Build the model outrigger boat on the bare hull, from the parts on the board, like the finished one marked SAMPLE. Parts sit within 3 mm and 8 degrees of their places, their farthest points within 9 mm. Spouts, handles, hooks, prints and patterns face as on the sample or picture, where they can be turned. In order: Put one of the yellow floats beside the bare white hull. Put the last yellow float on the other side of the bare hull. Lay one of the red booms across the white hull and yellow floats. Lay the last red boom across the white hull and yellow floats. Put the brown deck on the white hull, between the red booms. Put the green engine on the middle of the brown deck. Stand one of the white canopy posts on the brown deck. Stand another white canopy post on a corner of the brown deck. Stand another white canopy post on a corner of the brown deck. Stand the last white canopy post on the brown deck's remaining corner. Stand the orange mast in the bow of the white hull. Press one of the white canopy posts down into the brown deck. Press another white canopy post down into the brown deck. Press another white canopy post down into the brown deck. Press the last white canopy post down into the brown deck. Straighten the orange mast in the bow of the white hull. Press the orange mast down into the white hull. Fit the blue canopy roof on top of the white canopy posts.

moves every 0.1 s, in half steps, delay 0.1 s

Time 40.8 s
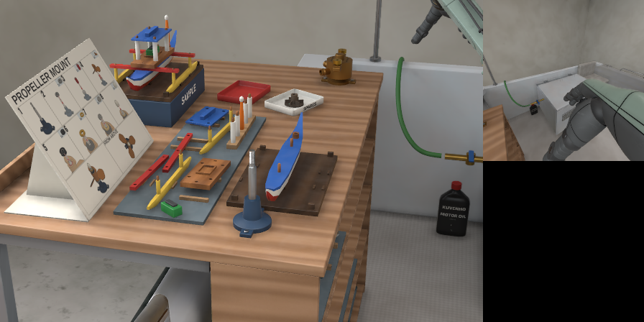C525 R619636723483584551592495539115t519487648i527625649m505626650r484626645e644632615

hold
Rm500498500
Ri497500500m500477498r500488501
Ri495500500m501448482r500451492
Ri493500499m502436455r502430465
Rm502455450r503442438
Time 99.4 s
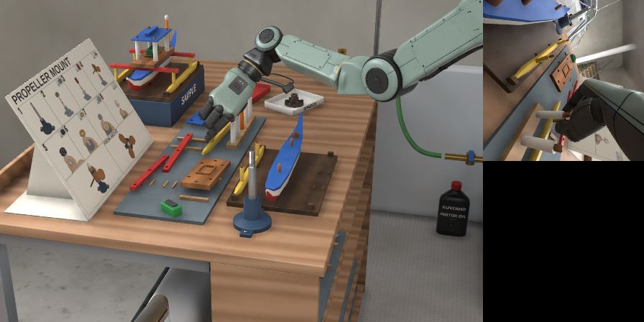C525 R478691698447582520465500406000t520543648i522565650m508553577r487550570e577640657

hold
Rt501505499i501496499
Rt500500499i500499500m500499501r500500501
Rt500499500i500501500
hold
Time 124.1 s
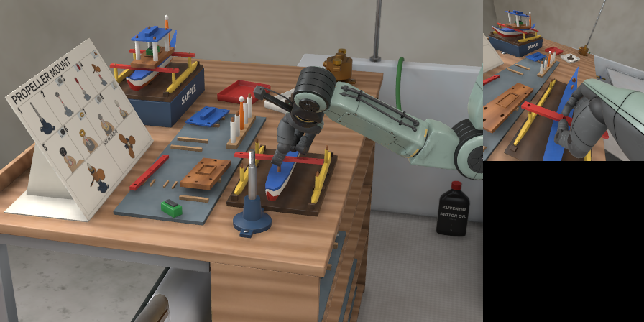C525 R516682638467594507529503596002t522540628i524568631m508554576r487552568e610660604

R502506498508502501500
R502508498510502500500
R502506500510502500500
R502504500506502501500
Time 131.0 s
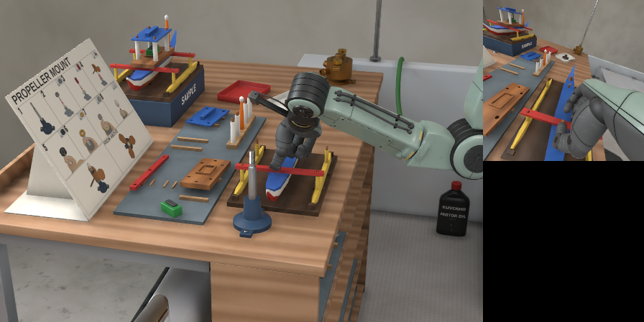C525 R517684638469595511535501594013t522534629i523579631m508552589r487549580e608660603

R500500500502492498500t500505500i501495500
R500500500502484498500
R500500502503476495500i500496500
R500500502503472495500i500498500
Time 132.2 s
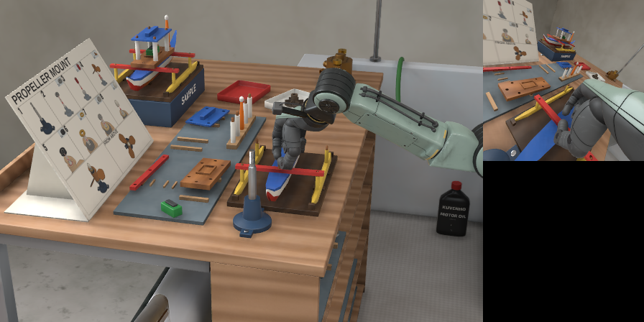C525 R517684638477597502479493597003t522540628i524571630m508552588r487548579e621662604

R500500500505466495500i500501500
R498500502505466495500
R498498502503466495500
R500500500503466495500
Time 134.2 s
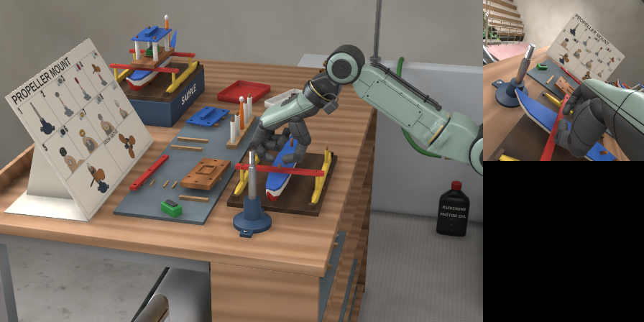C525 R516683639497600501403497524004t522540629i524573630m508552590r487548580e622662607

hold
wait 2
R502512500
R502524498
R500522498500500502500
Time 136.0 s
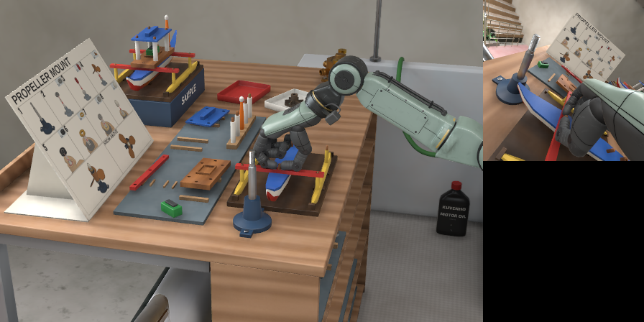C525 R517688638494600501403494525000t522545624i525569626m508552584r487548574e625662606

Rt500498503i499502503m500500496r500501497
Rm500500496r500501497
Rt500498504m500501497r500501497
Ri499502504m500502499r500501498
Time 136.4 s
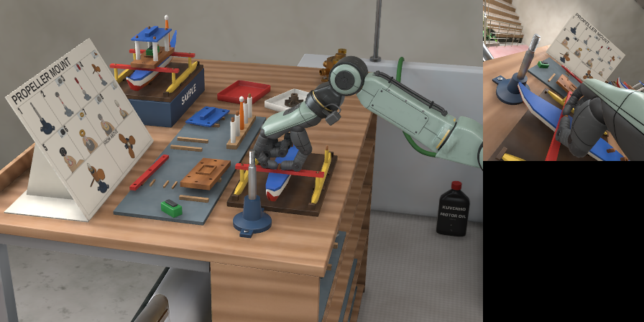C525 R517688638494600501403494525000t522545623i525568626m508552579r487549571e625662606

R502526500r500501500
R500518500m500501501
R498512500m500500502r500500502
R500508500499500496500t500497503i499503503m500499503r500499502
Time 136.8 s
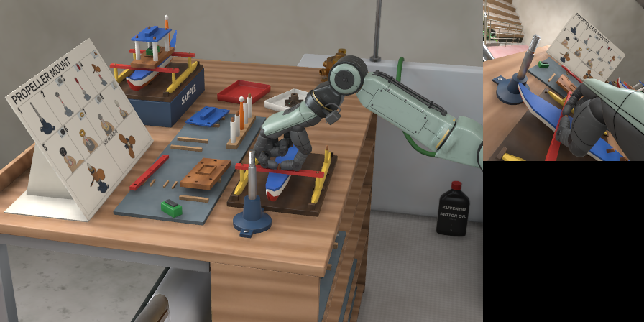C525 R517688638495600501403495525000t522545625i525568627m508553578r487551569e625662606

R500508500i499504503m500499503r500499503
Rt500497503m500500504r500499503
Rt500497503m500500504r500499504
Rt500496503i499504503m500500504r500499504
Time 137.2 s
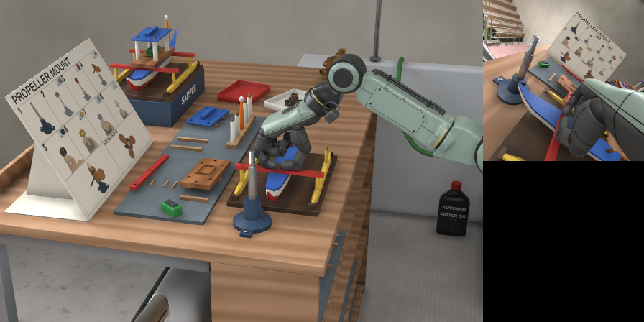C525 R517688638496600501403496525000t522544626i525569628m508552582r487550573e625662606

R500508502
R498504502t500495502i499505502m500500503r500500502
R498498500t500492502i499507502m500500503r500500503
R500492500t500491503i499508502r500500503
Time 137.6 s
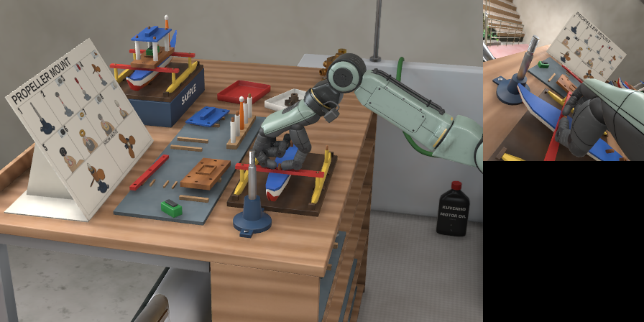C525 R516687638496600501403496525000t522542627i524571629m508552586r487549577e624662606

R500484500t500493503i499507501m500500502
R500478500t500497500i499503500m500500502
R500478500i500501500
R500482500
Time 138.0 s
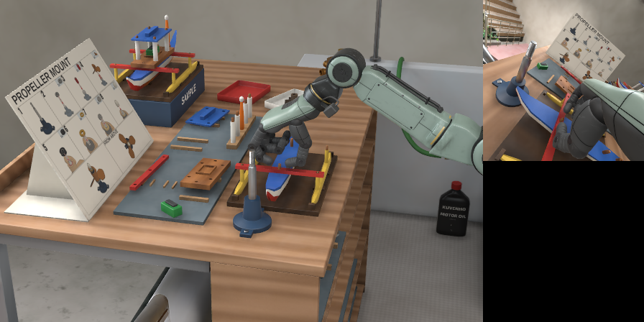C525 R516684638496600501403496525013t522534630i523579631m508552589r487549579e623662607

R498486500
R500492500
R500496500
hold
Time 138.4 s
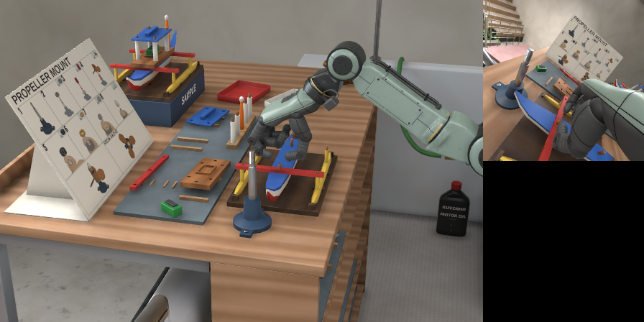C525 R516681638496600501403496525013t522534628i523579631m508552590r487549579e622662607

hold
hold
R498482502t500496500i499503499
R491464504t500494501i499506500
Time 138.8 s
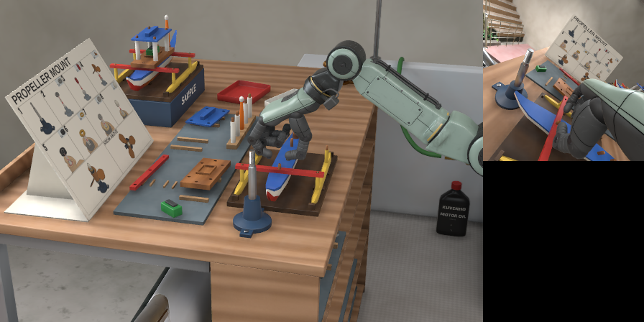C525 R516681638497600501403496525013t522534628i523579631m508552590r487549579e621662607

R462470513496500501500t500495500i499505500
R429490525494502501500
R410506533492502499500
R407514534492502499500
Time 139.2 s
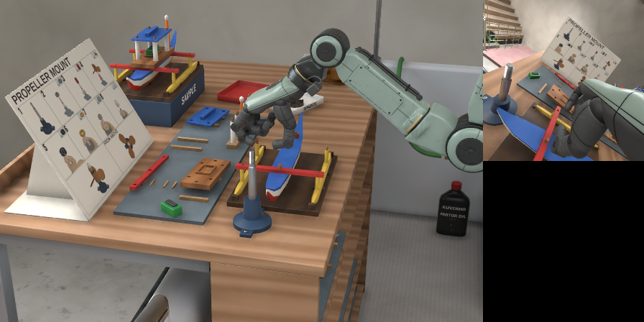C525 R506676642496600498403497526021t522528628i522585631m508552590r487549580e611660611

R407516534492502501500
R406516532492502503500
R406516532492502503500
R407518534492502503500
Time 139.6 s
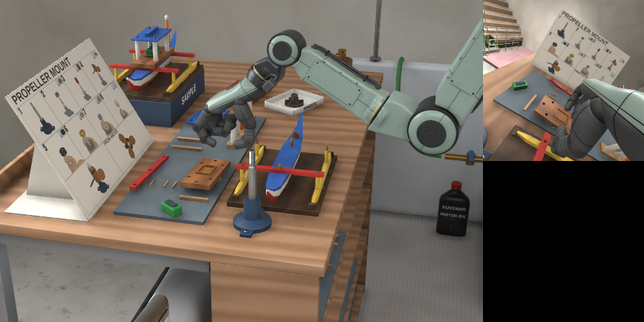C525 R485679649496600491404499527021t522528628i522585631m508552590r487549580e594654619

R409518533492502503500
R412516533494502503500
R420514529495502505500
R427514526495502505500
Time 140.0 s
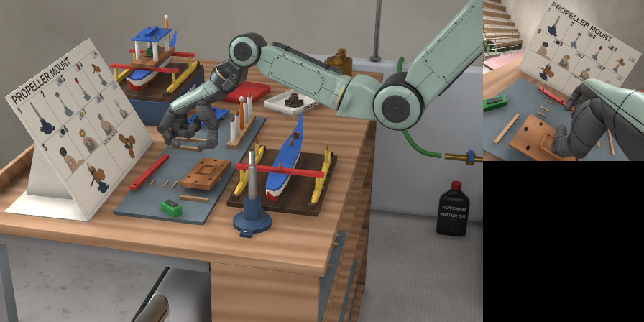C525 R465683656496599485404500528021t522528628i522585631m508552590r487549580e577644627

R433514523496502503500
R441514521496502503500
R446514518496502503500
R454514515496502503500
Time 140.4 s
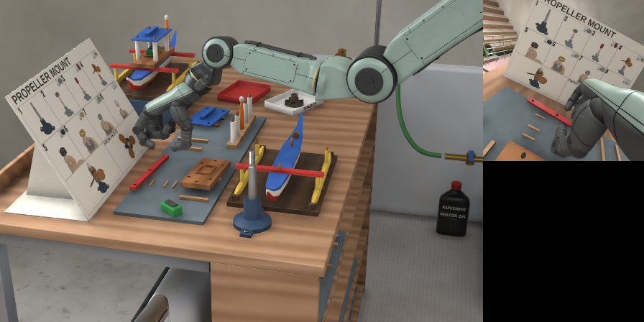C525 R451686661495598481404501529021t522528628i522585631m508552590r487549580e564632633

R465516509
R478520504
R490518500
R498510498
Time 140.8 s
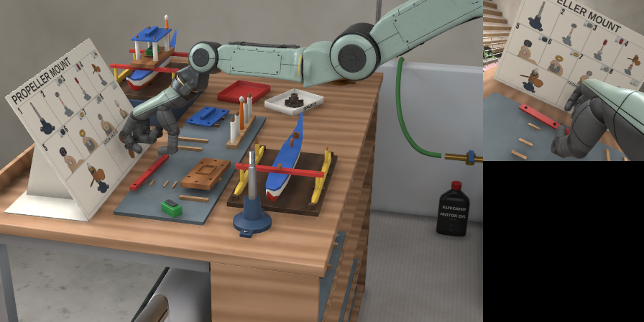C525 R444690663494598480404500529021t522528628i522585631m508552590r487549580e556621636

hold
R502502498
hold
hold
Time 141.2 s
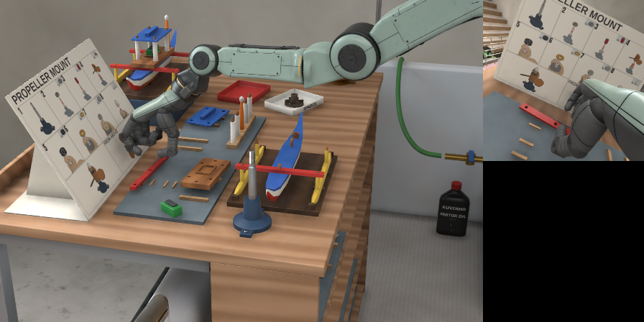C525 R444691663494598480404500529021t522528628i522585631m508552590r487549580e556621636

hold
R500512498t500503500i500496500
R499526496500502500500t500505500i500495500
R499534492i500495500
R499534492i500495500
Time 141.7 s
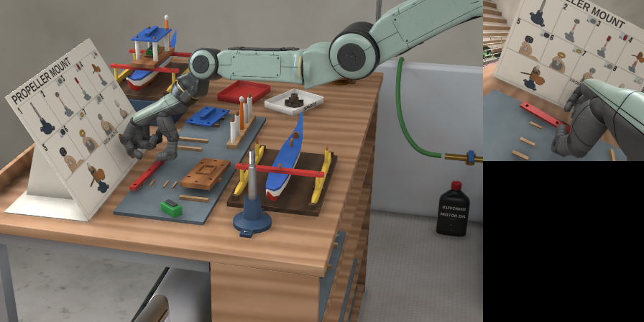C525 R444693662494598480405500530017t522530628i523582631m508552590r487549580e555620636

R499526494i500497500
R498516498t500501500i500498500
R500510498
R500504498i501497499m500500499r500500499
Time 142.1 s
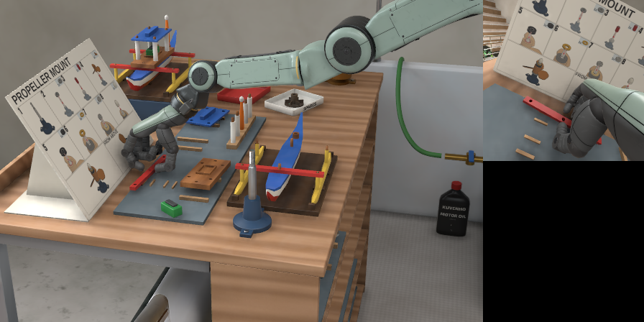C525 R443699661494598480405500530013t522533628i523578631m508552590r487549580e552616636

R500502500i500499500m500501500r500500501
Rt500501500i500499500m500501500r500500501
Rt500502500i499501500
Ri500501500
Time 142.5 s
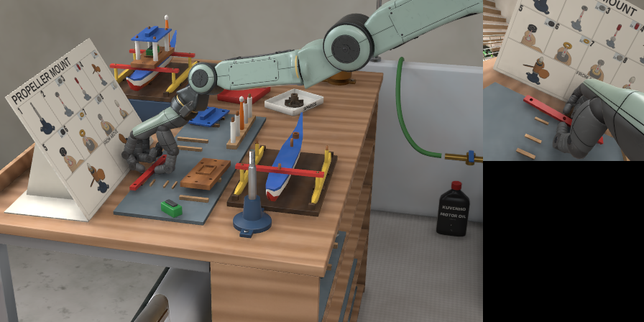C525 R443700661493598480405500530011t522534628i523576631m508553589r487549580e552616636

Ri500498500m500499500
Rt500504500i500495500
R500498500t500504500
Rt500504500i500495500
Ri500495500
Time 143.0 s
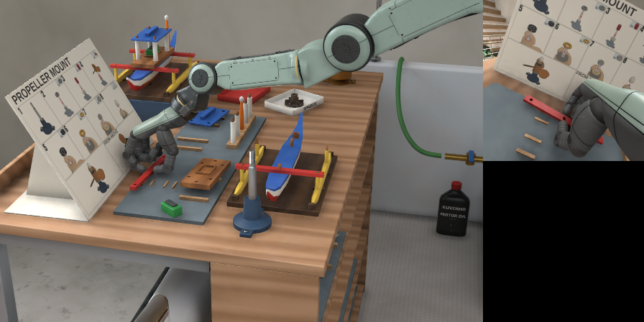C525 R443700661494598480405500530005t522538629i524573631m508552589r487549580e552616636

Ri501495500
R500502500t500498500i500499500
Rt501503498i501497498m500500499r500500498
Rt501508496i501493495m500500496r500500496
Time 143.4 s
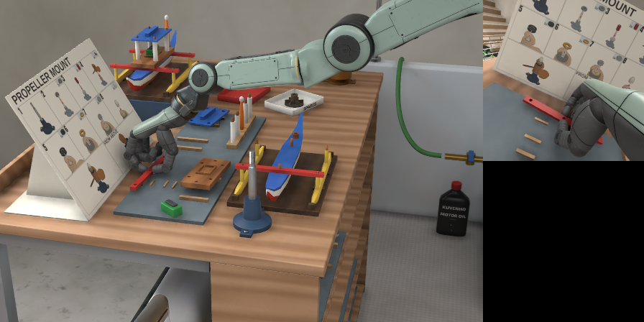C525 R443700661493598480405500530002t522539629i524569631m508552589r487549580e552616636

Rt501511495i502490494
R500500500m500500496r500500496
Rt501511496i502489495m500500496r500500497
Rm500500496r500500497
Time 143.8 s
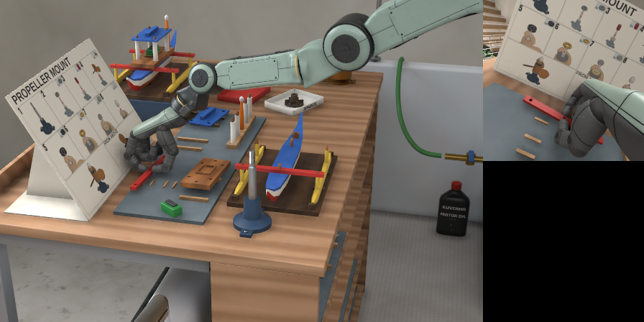C525 R443700661493598480405500530001t522540628i525568630m508552585r487549576e552616637

R500496500m500500496r500500497
R500480500t501512495m500500496r500501497
R500458500
R502438500m500501497r500501497
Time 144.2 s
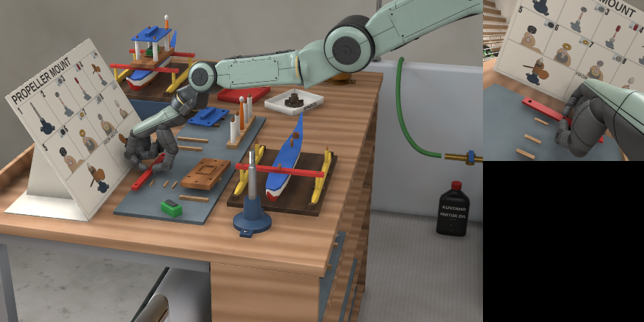C525 R443698661494598480405500530001t522541628i524568631m508552580r487549572e553618636

R504426499498502500500
R513432502498508498500
R523444504500512498500t502511495i502488493m500501498r500501498
R533456504500516500500
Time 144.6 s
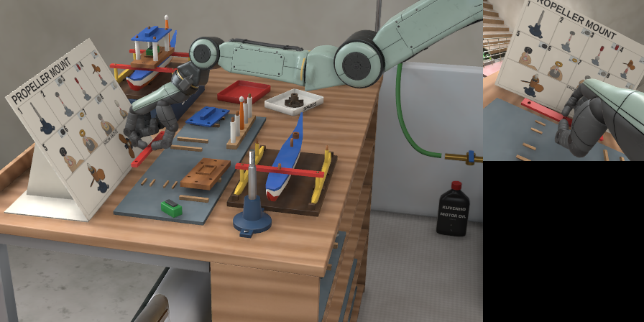C525 R445684661493598480406500533001t521541628i524568631m508553577r487550569e558625634

R548472505500524500500
R560486507500532498500
R564494506500534498500
R564498506500534498500
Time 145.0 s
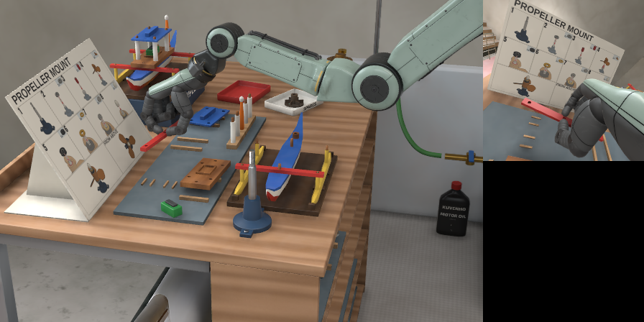C525 R455677662489598482413499550001t522541628i524568631m508554575r487551567e568636630

R565500508500534498500
R565498508501536496500
R567498508501536496500
R566498506500534498500
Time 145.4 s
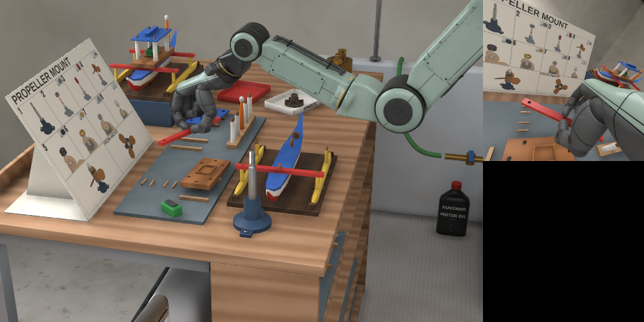C525 R469676664485598486429500571001t522541628i524568631m508554575r487551567e579645624

R565500508500534498500
R565498508502536498500
R565498508502536498500
R564498506499534496500
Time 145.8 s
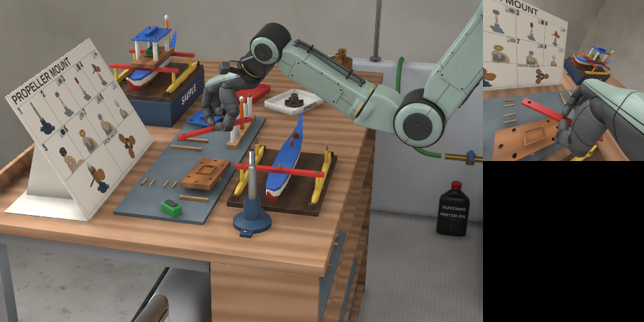C525 R483675666482598490451500587001t522541628i524568631m508554575r487551567e588651620

R564498506499534496500
R565500508502536498500
R563498509502536498500
R563498509499534496500
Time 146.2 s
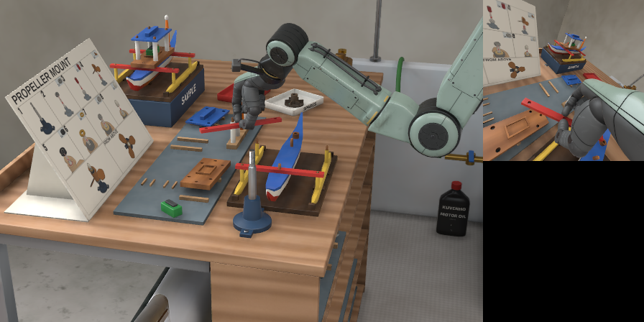C525 R498674668481598495476500597001t522541628i524568631m508554575r487551567e595655616

R563498509499534496500
R565498508502536498500
R565500508502536498500
R562504507499534496500
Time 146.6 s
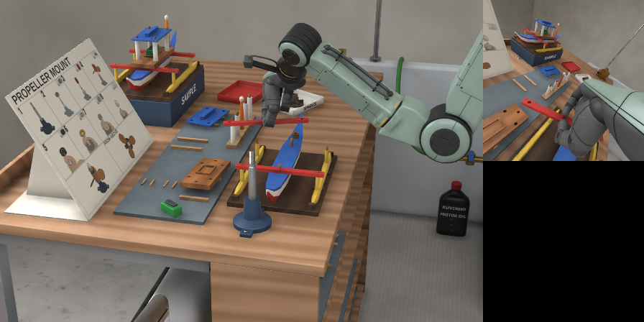C525 R512673670481598501503500600001t522541628i524568631m508554575r487551567e600657614

R554516506499530496500
R544530506500524498500
R525534505500514498500
R509532502
